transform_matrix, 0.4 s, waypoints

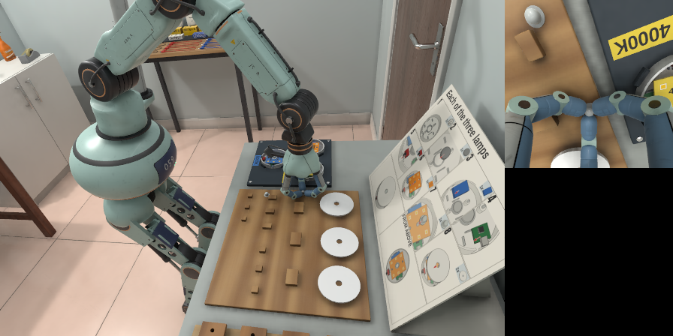R 510 -139 7, 0 0 -100, 76 65 0, 9, tips 0 -12 133, 11 6 133, -11 6 133. Base. Camera 596 -784 617, -25 75 -61, 97 20 -14
matrix: -0.655 0.756 -0.002 0.510 0.756 0.655 0.001 -0.139 0.002 -0.001 -1.000 0.007; gripper: 0.009; thumb: 0.000 -0.012 0.133; index: 0.011 0.006 0.133; middle: -0.011 0.006 0.133
base: 0.000 0.000 0.000

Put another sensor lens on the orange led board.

matrix: -0.655 0.756 -0.003 0.510 0.756 0.655 0.002 -0.138 0.003 -0.001 -1.000 0.007; gripper: 0.000; thumb: 0.000 -0.008 0.130; index: 0.006 0.003 0.129; middle: -0.005 0.003 0.129
